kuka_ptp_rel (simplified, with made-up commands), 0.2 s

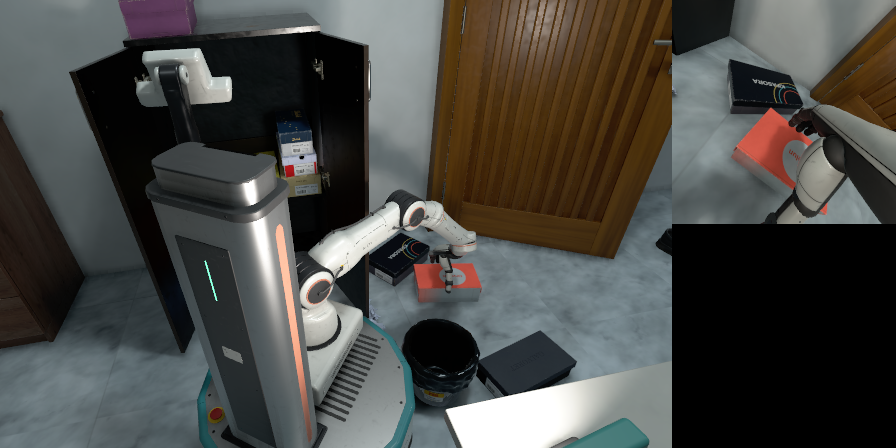R joints 27 73 63 -118 -43 95, 741 -227 150, -6 -2 -100, 87 49 -6, 136, tips 22 -35 163, 30 167 165, 5 168 166, -17 169 160, -40 165 133. Torso joints 25. Base. Camera -602 -446 1315, 73 39 -56, 44 -90 -5

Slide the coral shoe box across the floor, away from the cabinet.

PTP_REL {A1 -2.95, A2 1.82, A3 -4.06, A4 -2.68, A5 1.94, A6 6.96}
GRIP(135.8)
